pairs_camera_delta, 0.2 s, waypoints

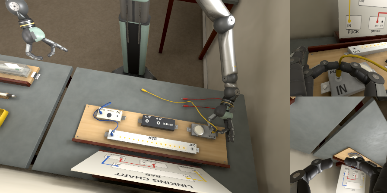R -503 -195 805, 19 82 54, 81 -44 39, 22, tips 0 -21 129, 23 103 129, 0 19 131, -23 103 129. L 360 183 812, -45 87 -18, -89 -42 17, 0, tips 0 11 128, 23 -78 145, 0 -6 131, -23 -77 146. Base. Camera 1722, 6 -45 -89

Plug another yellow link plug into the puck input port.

R: position x=-1 y=+0 z=+0 rotation rx=+0.3 ry=-0.1 rz=-0.7 grip=+1 thumb thumb_x=+0 thumb_y=-1 thumb_z=+0 index index_x=+0 index_y=+0 index_z=+0 middle middle_x=+0 middle_y=+0 middle_z=+0 ring ring_x=+0 ring_y=+0 ring_z=+0 | L: position x=+0 y=+1 z=+2 rotation rx=-0.5 ry=-0.9 rz=+0.4 thumb thumb_x=+0 thumb_y=-10 thumb_z=-6 index index_x=+0 index_y=+1 index_z=+0 middle middle_x=+0 middle_y=+18 middle_z=-13 ring ring_x=+0 ring_y=+1 ring_z=+1 | base forward=+0 left=+0 turn_left=+0.0
